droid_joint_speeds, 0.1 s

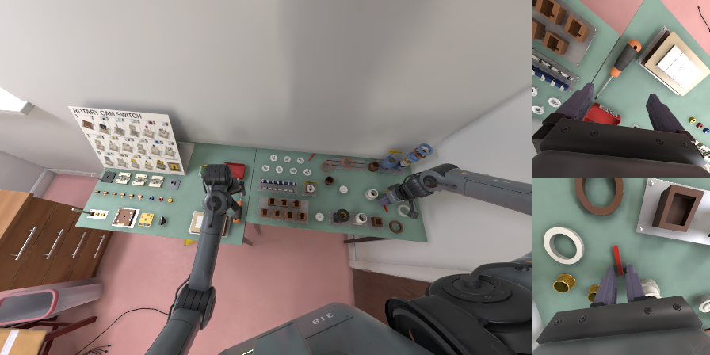R joints 14 90 -65 91 -38 -1 96, 236 -608 19, 0 0 -100, 10 100 0, 20. L joints 15 -4 -29 96 11 -111 19, 461 46 126, 0 0 -100, 0 100 0, 94. Torso joints 591. Base. Camera 215 -19 820, 37 -13 -92, -33 -94 0

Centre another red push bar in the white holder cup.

[0.00, 0.00, 0.00, -0.01, 0.00, 0.00, -0.01, 0.79, 0.00, 0.00, 0.00, 0.00, 0.00, 0.00, 0.00, 0.00, -0.001, 0.000, 0.000, 0.00]
